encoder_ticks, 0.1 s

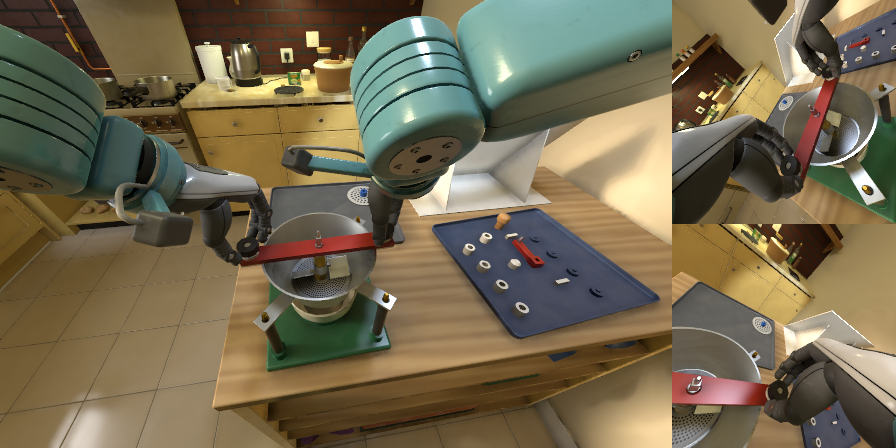R joints 145 17 -109 120 92 -83 117, 440 -60 1058, 0 0 -100, 94 -35 0, 32, tips 16 23 124, 24 70 126, 6 70 126. L joints 137 52 -98 139 85 -72 71, 398 134 1059, -1 0 -100, -93 36 1, 30, tips 16 -24 124, 24 -70 126, 6 -68 125. Torso joints 239. Base. Camera 179 4 1300, 74 2 -67, 3 -100 0
3701,2241,806,3408,3098,1101,3379,32,16,23,124,24,70,126,6,70,126,3602,2634,927,3631,3019,1224,2851,30,16,-24,124,24,-70,126,6,-68,125,239,0,0,2048

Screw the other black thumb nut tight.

3662,2371,835,3476,3008,1235,3090,32,15,23,124,24,70,126,6,70,126,3645,2497,907,3622,3025,1056,3239,31,16,-23,124,24,-69,126,6,-69,126,239,0,0,2048
